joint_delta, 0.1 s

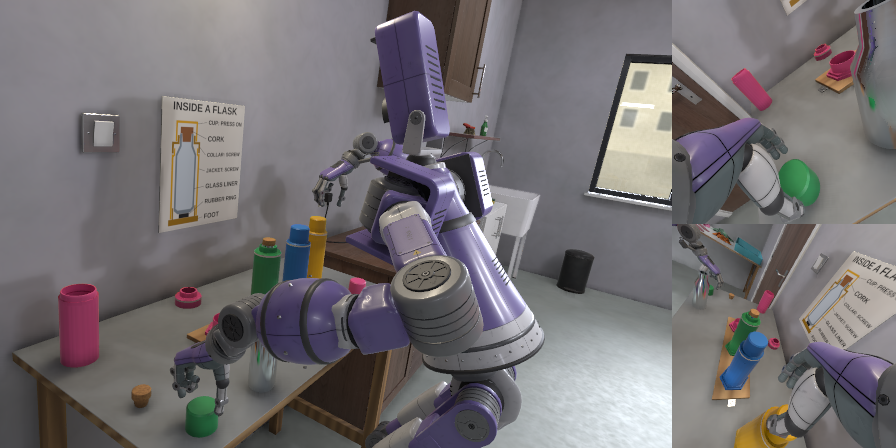R joints 92 73 -48 114 103 -75 -17, 446 -240 297, 0 0 -100, 54 84 0, 47, tips 15 16 124, 24 78 125, 6 78 125, -10 41 66. L joints 126 131 -128 125 66 -33 0, 251 453 60, 0 0 -100, -100 0 0, 67, tips 15 -6 124, 24 -88 125, 6 -88 126, -10 -40 66. Torso joints 433. Base. Camera -240 931 571, 47 -85 -24, -85 -51 13

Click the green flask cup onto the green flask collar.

R500499501497503497494499t500500500i500500500m500499500r500500499 L512491462482474524510484t500491500i500505500m500505500r500500499 B500500500
